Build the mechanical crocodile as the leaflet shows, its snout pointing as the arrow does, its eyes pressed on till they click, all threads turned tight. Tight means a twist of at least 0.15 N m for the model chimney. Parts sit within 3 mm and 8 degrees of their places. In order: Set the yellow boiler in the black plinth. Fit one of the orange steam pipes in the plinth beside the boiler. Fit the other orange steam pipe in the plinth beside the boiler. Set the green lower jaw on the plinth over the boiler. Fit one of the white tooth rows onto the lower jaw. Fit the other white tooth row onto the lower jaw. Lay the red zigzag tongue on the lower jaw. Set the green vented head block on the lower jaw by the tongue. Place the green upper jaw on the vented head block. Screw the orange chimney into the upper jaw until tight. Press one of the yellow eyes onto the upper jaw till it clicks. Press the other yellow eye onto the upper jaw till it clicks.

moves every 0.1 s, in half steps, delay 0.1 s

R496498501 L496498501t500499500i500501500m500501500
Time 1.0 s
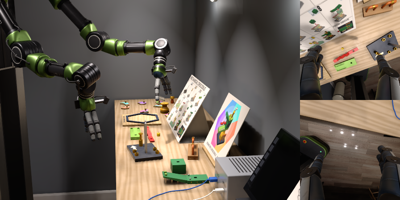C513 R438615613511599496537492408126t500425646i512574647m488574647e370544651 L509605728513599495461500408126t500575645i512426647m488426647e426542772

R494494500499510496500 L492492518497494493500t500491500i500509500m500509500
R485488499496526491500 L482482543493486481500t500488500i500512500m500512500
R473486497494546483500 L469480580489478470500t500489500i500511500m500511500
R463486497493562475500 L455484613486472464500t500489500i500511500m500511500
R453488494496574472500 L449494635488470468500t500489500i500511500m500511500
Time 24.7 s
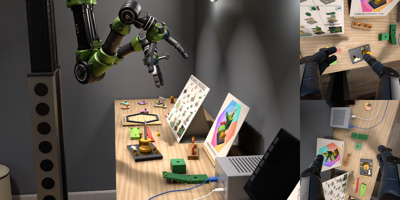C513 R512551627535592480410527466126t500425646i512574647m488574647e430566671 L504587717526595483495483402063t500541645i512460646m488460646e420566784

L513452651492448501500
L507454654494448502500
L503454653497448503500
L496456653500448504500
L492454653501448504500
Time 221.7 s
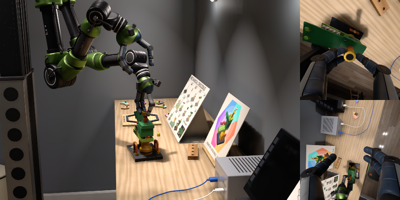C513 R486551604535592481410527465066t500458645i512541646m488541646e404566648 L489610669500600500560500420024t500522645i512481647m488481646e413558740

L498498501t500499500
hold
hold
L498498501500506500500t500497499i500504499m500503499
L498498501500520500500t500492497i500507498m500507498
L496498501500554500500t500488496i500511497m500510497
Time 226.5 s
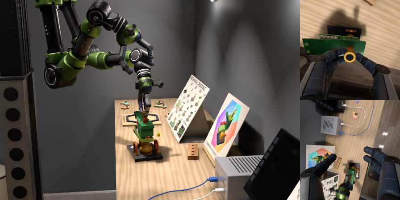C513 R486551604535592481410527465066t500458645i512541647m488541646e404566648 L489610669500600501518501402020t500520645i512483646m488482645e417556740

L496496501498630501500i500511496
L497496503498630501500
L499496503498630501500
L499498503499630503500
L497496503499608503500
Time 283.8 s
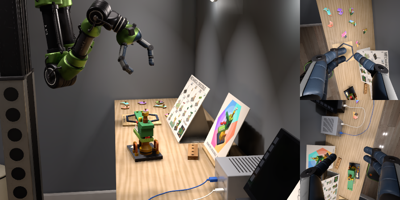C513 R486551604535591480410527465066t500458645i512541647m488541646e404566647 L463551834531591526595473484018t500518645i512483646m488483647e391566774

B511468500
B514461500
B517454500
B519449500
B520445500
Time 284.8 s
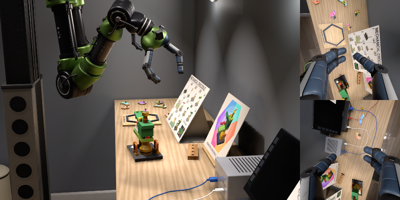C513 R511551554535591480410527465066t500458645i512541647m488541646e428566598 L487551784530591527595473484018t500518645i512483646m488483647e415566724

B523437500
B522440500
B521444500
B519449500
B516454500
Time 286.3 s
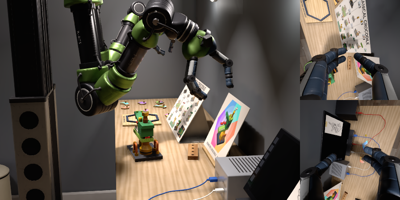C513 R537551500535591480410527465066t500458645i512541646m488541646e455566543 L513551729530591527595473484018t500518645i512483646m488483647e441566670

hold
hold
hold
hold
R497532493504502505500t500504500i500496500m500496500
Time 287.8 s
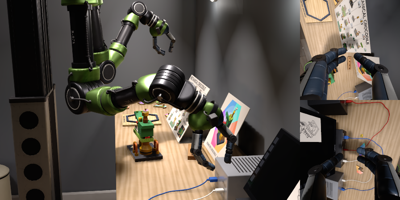C513 R538595489528595482406522473032t500476645i512524646m488524646e445566551 L513551729530591527595473484018t500518645i512483646m488483647e441566670

R504648443509512514500t500503499i500498499m500497499
R506636442517512523500t500507498i500494499m500494499
R506622442525510531500t500495502i500502501m500502501
R506602453525508533500
R503584463523508532500i500503501
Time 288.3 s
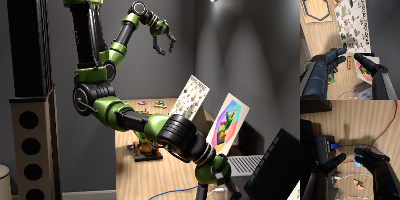C513 R539627478518597487403515482019t500483644i512518645m488518645e455565542 L514551729530591527595473484018t500518645i512483646m488483647e441566670

R502564476515506522500
R499550485509504514500t500499500
R498530494
R497514499
hold
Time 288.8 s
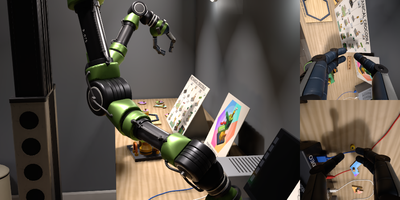C513 R540644471500600500401500487026t500477646i512521646m488521646e466562529 L514551729530591527595473484018t500518645i512483646m488483647e441566670

hold
hold
R496518500500502500500
R492538501500504500500
R492552501
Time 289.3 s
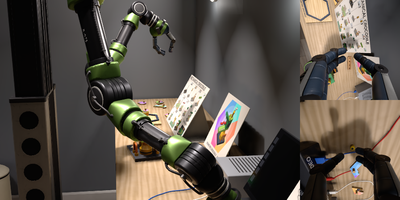C513 R539646471500600500401500488027t500477646i512521646m488521646e466561529 L513551729530591527595473484018t500518645i512483646m488483647e441566670

R494556500
R496548500499502498500
R496538500
R498522501
R498510501
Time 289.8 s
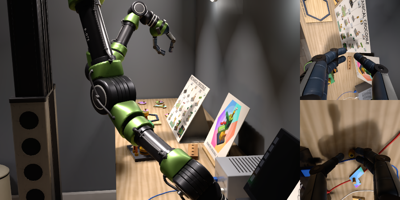C513 R538656471500600500401500490027t500477646i512521646m488521646e469560526 L514551729530591527595473484018t500518645i512483646m488483647e441566670

hold
hold
hold
Rt500505500i500496500m500496500
hold
Rt500505500i500495500m500496500
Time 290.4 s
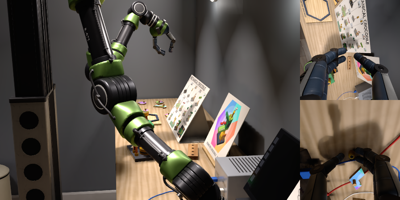C513 R538657471500600500401501490023t500479646i512520646m488520646e469559525 L513551729530591527595473484018t500518645i512483646m488483647e441566670

Rt500505500i500495500m500496500
Rt500505500i500496500m500496500
Rt500505500i500495500m500496500
Rt500505500i500495500m500496500
Rt500505500i500495500m500496500
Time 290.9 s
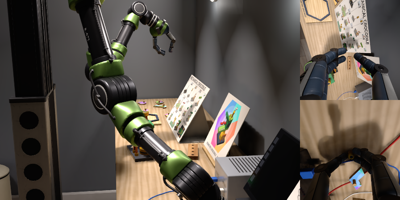C513 R538657471500600500401501490010t500487646i512513647m488514646e469560525 L513551729530591527595473484018t500518645i512483646m488483647e441566670

Rt500501500i500499500m500495500
Rt500504498i500498499m500498499
Rt500508496i500494497m500495497
Rt500512494i500491496m500493496
R498486501t500509496i500493497m500494497
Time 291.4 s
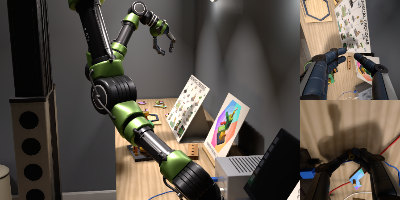C513 R538657471500600500401500490006t500489645i512511646m488512646e469560525 L513551729530591527595473484018t500518645i512483646m488483647e441566670

R500464500m500494498
R498444501
R497436499
R496446501
R498466501t500509497i500492497m500492497
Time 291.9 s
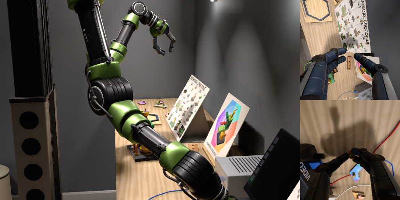C513 R538649471501600500401501490005t500490645i512511646m488512646e467561528 L513551729530591527595473484018t500518645i512483646m488483647e441566670

R498484501
hold
hold
hold
R499484532497484497500
R503468570493468494500
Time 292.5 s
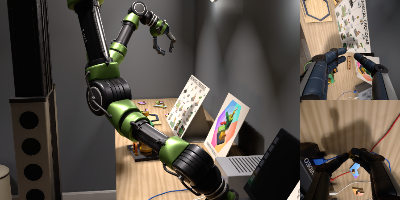C513 R538646471500600500401500490005t500490645i512511646m488512646e465562530 L514551729530591527595473484018t500518645i512483646m488483647e441566670

R503458610492452490500
R505456637491444488500t500509496
R505456652491440486500t500510495i500491496m500491496
R505458659490440485500t500511495i500490496m500490496
R503460659492440484500
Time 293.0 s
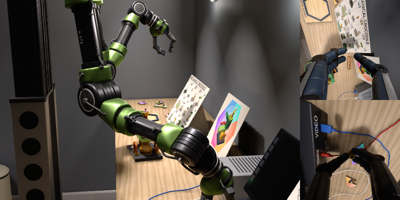C513 R540638492507600495409505460005t500490645i512511646m488512646e456565542 L513551729530591527595473484018t500518645i512483646m488483647e441566670

R500462658492442486500
R498462659495442487500
R497464660495444487500
R494464659497444486500
R492466659499444487500
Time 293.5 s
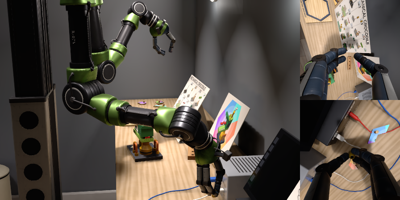C513 R542630525519598494434508426004t500490645i512511646m488512646e442566553 L513551729530591527595473484018t500518645i512483646m488483647e441566670

R490466658499444487500
R488466659500444489500
R483466658501444491500
R481466659501444491500
R479466658502444493500
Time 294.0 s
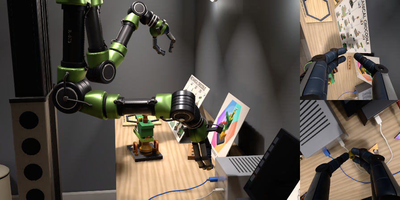C513 R541623558528596501469510406004t500490645i512511646m488512646e434566553 L513551729530591527595473484018t500518645i512483646m488483647e441566670

R474468657502444495500
R472468656500442496500
R467468656501442497500
R465468657499442498500
R463468655497442499500
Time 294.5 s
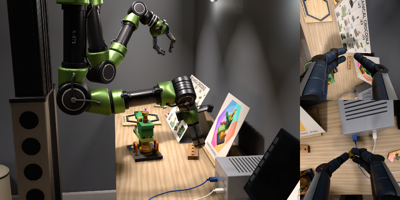C513 R537617591529595512509510401004t500490645i512511646m488512646e437566549 L513551729530591527595473484018t500518645i512483646m488483647e441566670

R458470655496442501500
R452470655494442502500
R448470655493442503500
R444470652491440504500
R440472651489440504500
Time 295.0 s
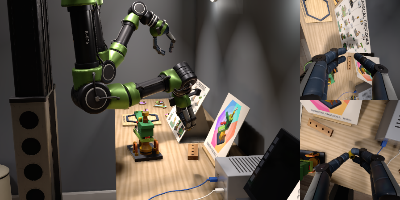C513 R529610624523596519548506412004t500490645i512511646m488512646e450566554 L514551729530591527595473484018t500518645i512483646m488483647e441566670

R435472651487440505500
R430474649485438506500
R425476646483436506500
R419478642479436508500
R415482637479434508500
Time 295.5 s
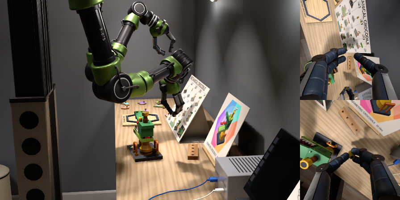C513 R516606655512598516580500440004t500490645i512511646m488512646e465562572 L513551729530591527595473484018t500518645i512483646m488483647e441566670

R413486625479436508500
R415494609479440508500
R422504581483450506500
R429512555487460505500
R445520523493476503500t500510496
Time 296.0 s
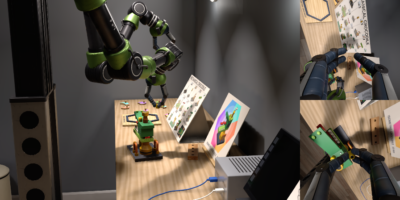C513 R499604680502600504598499481004t500490645i512511646m488512646e473548599 L513551730530591527595473484018t500518645i512483646m488483647e441566670

R460524502
R477520491
R488510492501498502500
hold
hold
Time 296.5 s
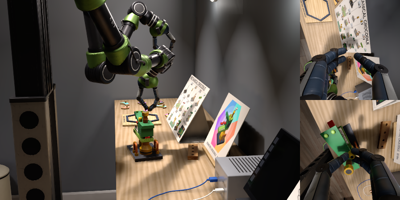C513 R492608683500600500600500491004t500490645i512511646m488512646e471546604 L513551729530591527595473484018t500518645i512483646m488483647e441566669

hold
hold
hold
hold
R500498494
hold
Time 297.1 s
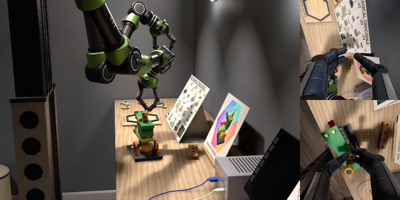C513 R492608683500600500600500492004t500490645i512511646m488512646e471546604 L513551730530591527595473484018t500518645i512483646m488483647e441566670

hold
hold
R494510485
R491522471
R490530463
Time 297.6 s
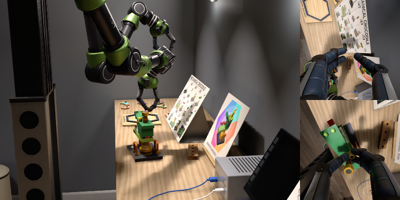C513 R491609682500600500600500492004t500490645i512511646m488512646e471546603 L513551730530591526595473484018t500518645i512483646m488483647e441566670

R490530463
R492522473
hold
R498502494499502498500
hold
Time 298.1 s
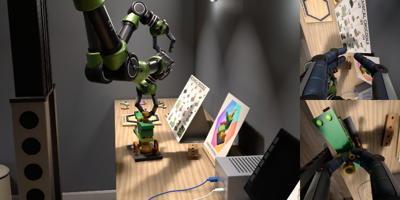C513 R490614676500600501600500492004t500490645i512511646m488512646e469551598 L513551729530591527595473484018t500518645i512483646m488483647e441566670

hold
hold
R499502496
R499506496
R499510498
R497512499
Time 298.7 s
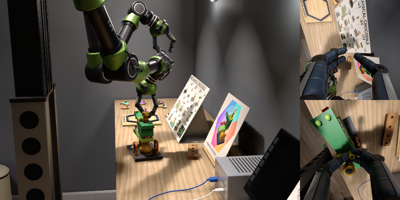C513 R490614676500600500600500491004t500490645i512511646m488512646e469551598 L513551729530591527595473484018t500518645i512483646m488483647e441566670

R497512499
R497514499
R499510498
hold
Rt500506498i500493497m500493497
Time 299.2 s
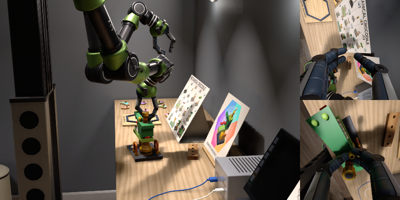C513 R490617677500600500600500491004t500490645i512511646m488512646e469550598 L513551729530591527595473484018t500518645i512483646m488483647e441566670

Rt500507498i500492497m500492497
Rt500509496i500491496m500491496
Rt500511495i500490496m500490496
R497502497t500513494i500489495m500489495
R497508497t500518491i500485493m500485493
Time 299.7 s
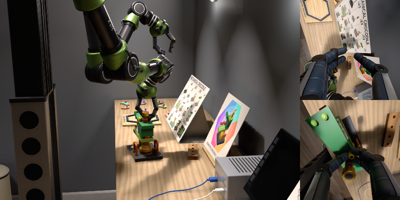C513 R490618677500600500600500491004t500489645i512510646m488511645e469550598 L513551729530591527595473484018t500518645i512483646m488483647e441566670

R497512497
R499516496i500485493
R499518496
R499518498
R499518498t500519490i500486494m500486495
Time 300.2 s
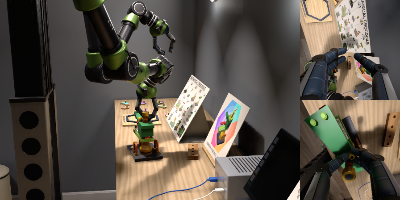C513 R490618676501600500600499491003t500490645i512510645m488511645e469550598 L513551729531591527595473484018t500518645i512483646m488483647e441566670

hold
hold
R499518498
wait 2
R499504498t500514493i500489496m500489496
R499506498t500505498i500496499m500496499
Rt500499500i500501500m500501500
R499506496t500498500i500502500m500502500
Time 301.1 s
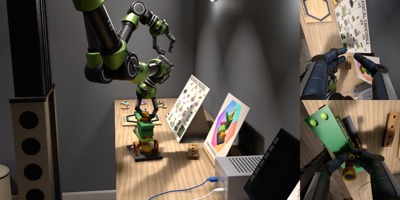C513 R490618677501600500600499491003t500490644i512510645m488512645e469550599 L513551729531591527595473484018t500518645i512483646m488483647e441566670

R497504497t500498500i500503500m500504500
R497500497t500498500i500503500
R497480499
R501458502i500502500m500503501
R506440517
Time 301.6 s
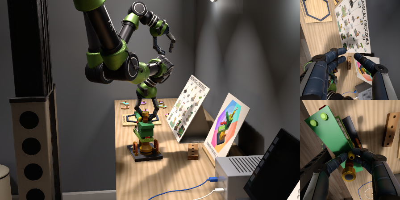C513 R490617677500600500600500491011t500486644i512513645m488515645e469550598 L514551730530591527595473484018t500518645i512483646m488483647e441566670

R511434530t500498500i500502501m500500501
R511440534t500497501i500502501m500500501
R510454531t500497501i500502501
R505472519i500502501
Rt500498500m500501500
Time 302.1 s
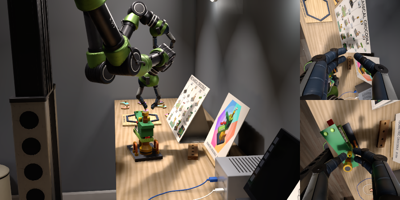C513 R493606683500600500600500491015t500483645i512515646m488516646e471547603 L513551730530591527595473484018t500518645i512483646m488483647e441566670

Rt500499500
hold
hold
hold
R494484485518500495500t500491500i500509500m500509500
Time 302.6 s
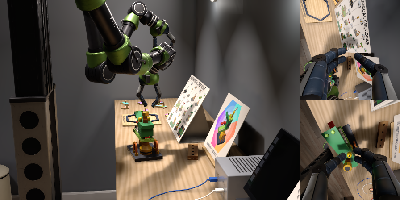C513 R493605683500600500600500491017t500482645i512516647m488517646e472545604 L513551729530591527595473484018t500518645i512483646m488483647e441566670

R490470468534500489500t500483500i500518500m500517500
R477458434547500484500t500476500i500524500m500524500
R466452404551500483500t500481500i500520500m500519500
R455450376546500485500
R450452363538500488500
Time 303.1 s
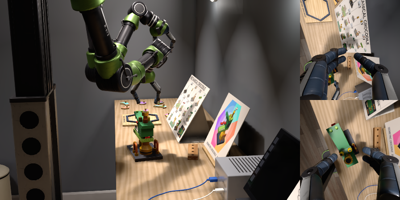C513 R490598674509596526599493490064t500459646i512540647m488540646e464558586 L513551729530592526595473484018t500518645i512483646m488483647e441566670

R453460366532500490500
R456470378531498490500
R463478396525500493500
R467484412519500493500
R476490430513500495500
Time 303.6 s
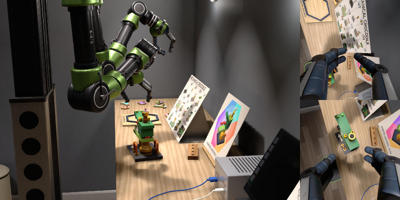C513 R481591651516588545599488488069t500456645i512543647m488542646e447566554 L513551729530591526595473484018t500518645i512483646m488483647e441566670

R479494444
R486496464
hold
R495498493
hold
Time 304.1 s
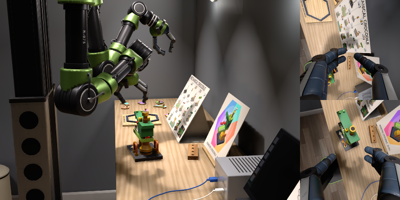C513 R478590641518585550598487488069t500456645i512543647m488542646e440566542 L513551729530591527595473484018t500518645i512483646m488483647e441566670

hold
hold
R499500496
hold
hold
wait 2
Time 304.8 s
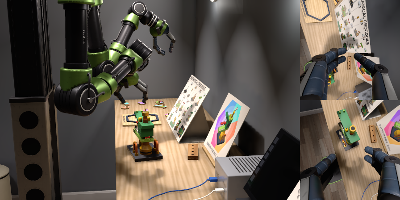C513 R477590641518585550598487488069t500456645i512543647m488542646e440566542 L513551729530591527595473484018t500518645i512483646m488483647e441566670

hold
hold
hold
hold
hold
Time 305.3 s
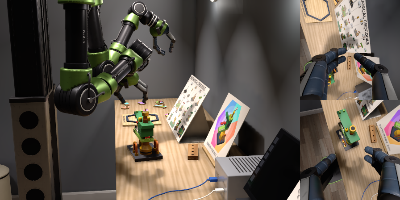C513 R477590641518585550598487488069t500456645i512543647m488542646e440566542 L513551729530591527595473484018t500518645i512483646m488483647e441566670

done
